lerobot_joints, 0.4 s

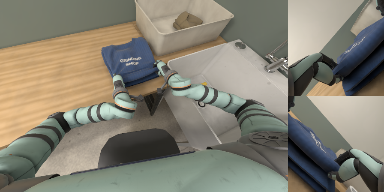R joints 32 53 -43 131 8 -69 86, 503 -142 867, 56 14 -82, 79 20 58, 16, tips 13 25 105, 18 54 106, 3 54 106. L joints 46 24 -65 126 25 -147 134, 451 64 867, 56 15 -82, -79 -20 -58, 11, tips 12 -27 105, 18 -51 105, 3 -51 105. Torso joints 195. Base. Head -9 54. Camera 157 -12 1292, 41 -9 -91, -15 -99 3
{"right_j1.pos": 31.7, "right_j2.pos": 52.8, "right_j3.pos": -43.4, "right_j4.pos": 131.0, "right_j5.pos": 8.4, "right_j6.pos": -68.9, "right_j7.pos": 86.1, "right_grip.pos": 20, "right_thumb_x.pos": 12.7, "right_thumb_y.pos": 24.8, "right_thumb_z.pos": 104.7, "right_index_x.pos": 17.5, "right_index_y.pos": 53.6, "right_index_z.pos": 105.5, "right_middle_x.pos": 3.4, "right_middle_y.pos": 54.2, "right_middle_z.pos": 105.6, "left_j1.pos": 45.8, "left_j2.pos": 24.2, "left_j3.pos": -65.5, "left_j4.pos": 125.8, "left_j5.pos": 24.7, "left_j6.pos": -146.7, "left_j7.pos": 134.2, "left_grip.pos": 13, "left_thumb_x.pos": 12.1, "left_thumb_y.pos": -27.4, "left_thumb_z.pos": 104.7, "left_index_x.pos": 17.7, "left_index_y.pos": -50.6, "left_index_z.pos": 105.2, "left_middle_x.pos": 3.4, "left_middle_y.pos": -50.6, "left_middle_z.pos": 105.2, "t1.pos": 194.8, "forward.pos": 0.0, "left.pos": 0.0, "turn_left.pos": 0.0, "pan.pos": -8.6, "tilt.pos": 54.5}

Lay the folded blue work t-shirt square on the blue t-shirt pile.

{"right_j1.pos": 31.9, "right_j2.pos": 53.0, "right_j3.pos": -43.1, "right_j4.pos": 131.5, "right_j5.pos": 9.8, "right_j6.pos": -69.6, "right_j7.pos": 86.0, "right_grip.pos": 32, "right_thumb_x.pos": 12.5, "right_thumb_y.pos": 19.0, "right_thumb_z.pos": 104.9, "right_index_x.pos": 17.5, "right_index_y.pos": 60.0, "right_index_z.pos": 105.4, "right_middle_x.pos": 3.4, "right_middle_y.pos": 58.8, "right_middle_z.pos": 105.6, "left_j1.pos": 45.5, "left_j2.pos": 24.0, "left_j3.pos": -64.6, "left_j4.pos": 126.4, "left_j5.pos": 25.3, "left_j6.pos": -146.9, "left_j7.pos": 133.7, "left_grip.pos": 30, "left_thumb_x.pos": 14.1, "left_thumb_y.pos": -20.3, "left_thumb_z.pos": 104.1, "left_index_x.pos": 17.4, "left_index_y.pos": -58.7, "left_index_z.pos": 105.7, "left_middle_x.pos": 4.3, "left_middle_y.pos": -58.3, "left_middle_z.pos": 104.9, "t1.pos": 194.8, "forward.pos": 0.2, "left.pos": -0.1, "turn_left.pos": 0.0, "pan.pos": -8.6, "tilt.pos": 54.4}
